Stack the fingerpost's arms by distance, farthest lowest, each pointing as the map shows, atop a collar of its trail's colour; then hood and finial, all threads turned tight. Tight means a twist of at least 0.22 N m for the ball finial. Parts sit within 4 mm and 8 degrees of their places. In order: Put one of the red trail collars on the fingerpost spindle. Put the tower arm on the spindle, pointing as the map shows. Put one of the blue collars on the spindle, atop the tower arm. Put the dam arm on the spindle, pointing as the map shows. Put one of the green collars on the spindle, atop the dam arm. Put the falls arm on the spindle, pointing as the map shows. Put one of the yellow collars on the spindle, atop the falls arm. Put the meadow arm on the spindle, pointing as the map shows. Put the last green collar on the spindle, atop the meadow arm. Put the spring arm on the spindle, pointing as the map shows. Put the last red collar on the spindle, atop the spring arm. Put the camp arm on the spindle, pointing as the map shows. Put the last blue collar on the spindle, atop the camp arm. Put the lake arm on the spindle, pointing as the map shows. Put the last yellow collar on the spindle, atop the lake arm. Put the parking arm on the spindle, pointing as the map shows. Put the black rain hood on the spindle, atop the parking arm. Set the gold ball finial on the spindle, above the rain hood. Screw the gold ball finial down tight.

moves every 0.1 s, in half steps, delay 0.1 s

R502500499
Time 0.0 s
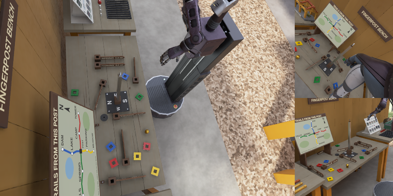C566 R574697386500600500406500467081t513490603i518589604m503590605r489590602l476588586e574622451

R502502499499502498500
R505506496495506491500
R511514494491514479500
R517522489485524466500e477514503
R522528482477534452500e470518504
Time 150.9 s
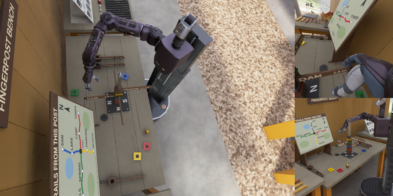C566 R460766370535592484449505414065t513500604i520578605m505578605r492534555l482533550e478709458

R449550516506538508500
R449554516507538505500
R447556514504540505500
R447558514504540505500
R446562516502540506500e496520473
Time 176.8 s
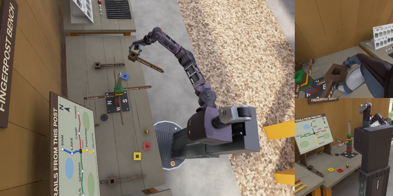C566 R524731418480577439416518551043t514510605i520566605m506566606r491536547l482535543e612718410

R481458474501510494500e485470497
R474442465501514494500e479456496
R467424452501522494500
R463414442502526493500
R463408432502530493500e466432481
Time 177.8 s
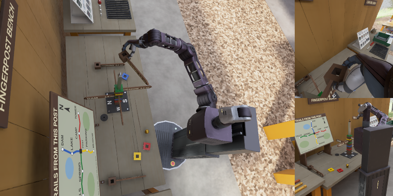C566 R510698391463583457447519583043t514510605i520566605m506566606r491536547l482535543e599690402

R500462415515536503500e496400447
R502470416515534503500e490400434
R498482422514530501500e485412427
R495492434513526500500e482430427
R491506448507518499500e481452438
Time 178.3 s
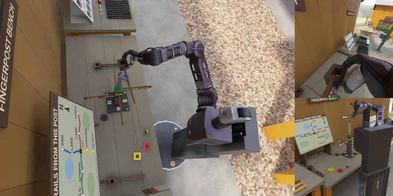C566 R509691371452586482473506596043t514510604i520566605m506566606r491536547l482535543e597666388

R491514461504510499500e485470453
R494512477e492482471
R497508487500502500500e497490484
hold
hold
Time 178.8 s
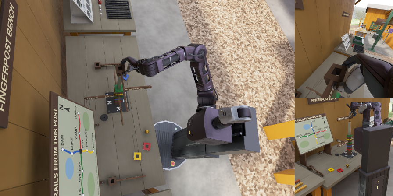C566 R506694365451586488481503598043t514510604i520566605m506566606r491536547l482535543e594658377

R503498497
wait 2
R503498497503502507500
R503500497506502513500
R503512497505502516500
R503524500505502516500
R502536499
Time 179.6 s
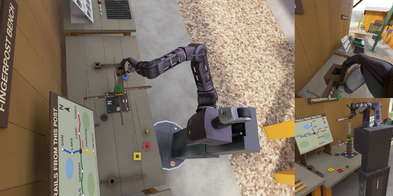C566 R506695365445583491482499598043t514510604i520566605m506566606r491536547l482535543e595657378

R502538499
R503530497
R503520497e498502501
R502514496
R502512496
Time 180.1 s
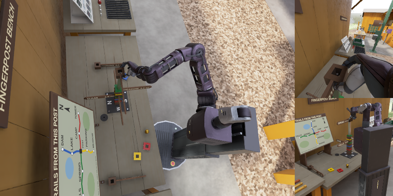C566 R506703365441581492482497598043t513510604i520566605m506566606r491536547l482535543e594660379

R502516499
R503522500
R503534500
R502550499t504548480i498475493
R502568499e480522504
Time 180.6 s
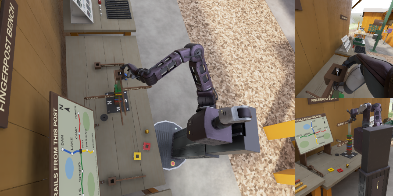C566 R506709365441581492482497598043t513510604i520566605m506566606r491536547l482535543e593662380

R499582498e474526503
R499594498e468546511
R499598498e467560519
R500594500500500500500e469558512
R500580500e473554511
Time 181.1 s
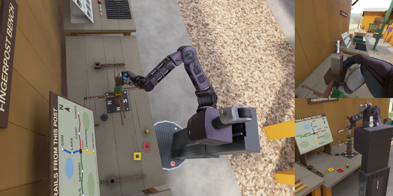C566 R506730365441581492483497598043t513510604i521566605m506566606r491536547l482535543e586671383

R499564498e480552514
R499550498
R499536498
R499526498t504539488i497481496m498481494
R499518498t501514498i499493499m499493498
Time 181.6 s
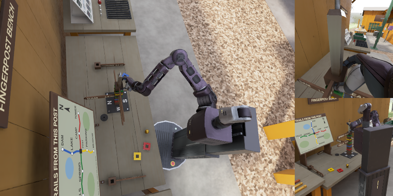C566 R506746365441580492483497598043t513510604i521566605m506566606r491536547l482535543e581682385

R499510498t500499500i500501500m500501500
Rt500497500i501503500m501503500
Rt500496499i501505500m501505500
Rt500487499i500515500m501515499r500498502l500499503
Rt500491499i499512500m500511499r500499503
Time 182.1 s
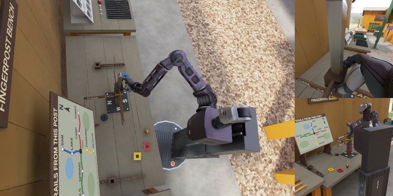C566 R506749365441580492483497598050t513506604i522569605m506569606r491536547l482535543e580684385

R502498499t500495500i498505500m499505499r500498506l501498505
Rt500502501m499499500l500499502
Rt500503501r500500502l501498503
R502498499r500500502l501499502
Rt500502500
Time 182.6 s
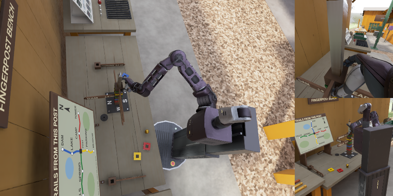C566 R506749365441580492483497598066t512499604i520578605m505578605r491534553l482533547e580684385

R502498499
Rr500500502l500500501
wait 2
R510492500t500499500i500501500m500501500
R518482500
R531472503
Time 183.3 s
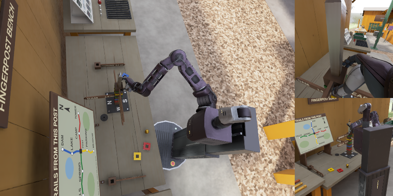C566 R507748366441580492483497598065t513501604i520578605m505578605r491534556l482532550e580684385

R538466503
R540470498499498498500e532476518
R538476490499494496500
R542484479497486490500
R546490465494478487500
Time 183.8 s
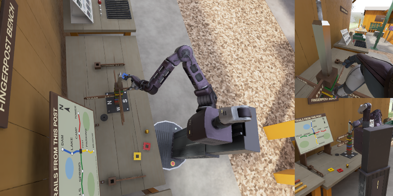C566 R516742365443582490480498598066t512500604i520579605m505578605r491534556l482532550e587679389

R550498454493474482500
R551504446495470481500e519486508
R546516439496468480500e507490499
R540530434498466481500e493500495
R534544431499464483500e480508488
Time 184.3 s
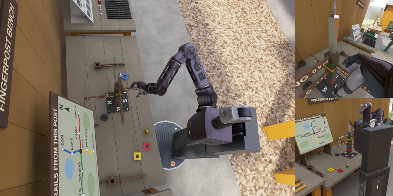C566 R529744352461588474456507590066t512500604i520579605m505578605r491534556l482532550e593676392

R529552428501462486500e467524488
R526562425503462487500e456542487
R524570421502462490500e448546478
R520574420504462492500e443542464
R518576418504462492500e441556463
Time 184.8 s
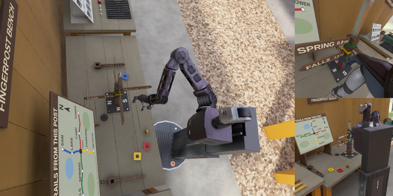C566 R537759334481592466430512571066t512500604i520579605m505578605r491534556l482532550e583683388

R518578418503464495500e444570466
R520578420505464496500
R521578421506466498500
R524576419504466499500
R528574418504466502500e459564433
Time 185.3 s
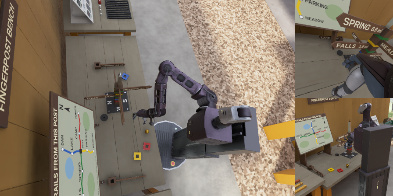C566 R542779313496594467412512546066t512500604i520579605m505578605r491534556l482532550e569698375

R531572418505468503500e461562426
R537570419505470506500e474582433
R541568418503472510500e490608449
R548566423502476512500e503618456
R551562430502480512500e514616457
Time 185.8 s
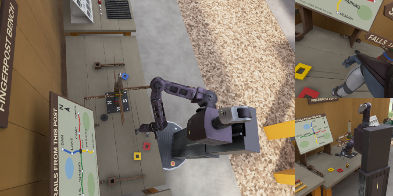C566 R552798293500596471402506521066t512500604i520579605m505578605r491534556l482532550e561719359

R551554443500484510500e513586456
R547546457501490507500e498536437
R539536471500494503500e488496428
R529526482500498503500e487484433
R520516489e491484451
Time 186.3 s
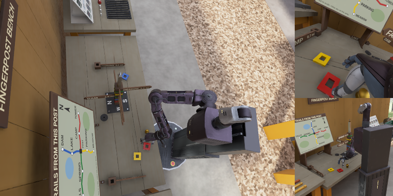C566 R563810281497596471401500510066t512500604i520579605m505578605r491534556l482532550e562735344

R512508496500500500500e494488471
Re497494487
hold
R500500500
hold
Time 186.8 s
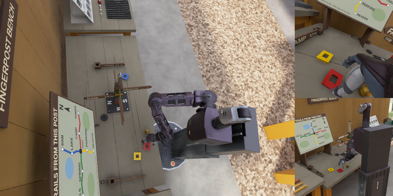C566 R565812280497596471401500510066t512500604i520579605m505578605r491534556l482532550e560733337

hold
hold
hold
R502502499
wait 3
R500512497
R500524497e511528507
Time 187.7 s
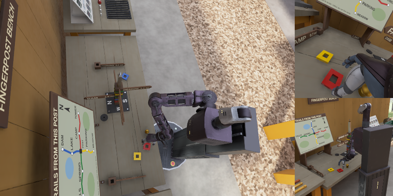C566 R565812280497596471401500510066t512500604i520579605m505578605r491534556l482532550e561733337

R500534497e515540516
R502538499t500505500i500496500m500495500e521548519
R502536499e519544518
R500528500t500505500i500496500m500495500e516534513
R500520500t500505500i500496500m500495500e513524513
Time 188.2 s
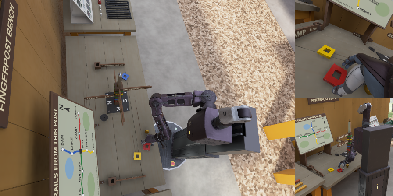C566 R565821280497596471401500510058t513504604i520575605m505574605r491534556l482532550e564742340

R500512500t500505500i500495500m500495500e512518511
Rt500505500m500495500e508512507
Rt500499500i500495500m500498500
Rt500505500i500498500m500497500r500500499
Rt501514499i499494500m500493499r500500498l500501499
Rt501524496i499491499m499489498l501500498
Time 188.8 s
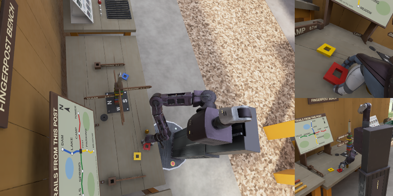C566 R565823280496596471401499510052t513507604i520571605m506572605r491534556l482532550e567746342

Rt502524496i499489499m499489498r500500497
Rt501524496i499487499m499487498l501501498
Rr500500498l501500498
Rr500500498
R502496499t502523496r500500498l500500498
R502486499e499498508
R500474500r500500498l500500498e501496520
